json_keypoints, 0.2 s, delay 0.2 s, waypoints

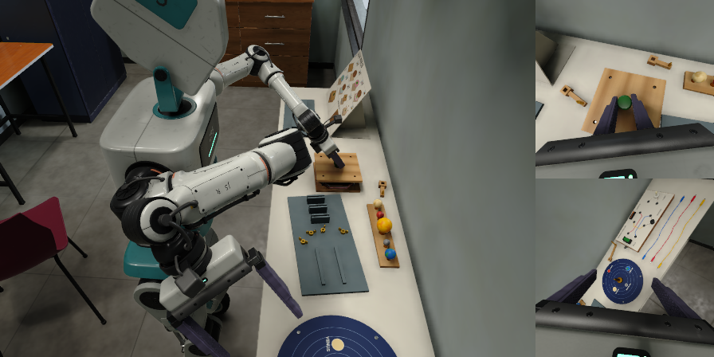R 312 -464 403, 55 -15 -82, -78 -42 -45, 128. L 525 380 81, 49 24 -84, 43 -90 -1, 30. Base. Camera 351 -745 986, -6 74 -67, 100 8 -1
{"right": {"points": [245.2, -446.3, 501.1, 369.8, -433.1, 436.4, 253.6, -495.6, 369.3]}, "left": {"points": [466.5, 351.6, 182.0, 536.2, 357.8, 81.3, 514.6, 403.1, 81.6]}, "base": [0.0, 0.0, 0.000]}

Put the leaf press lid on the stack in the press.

{"right": {"points": [244.8, -447.3, 501.1, 369.1, -433.0, 436.1, 253.5, -497.0, 369.4]}, "left": {"points": [466.7, 352.7, 170.3, 529.6, 371.7, 69.4, 521.1, 389.8, 69.4]}}
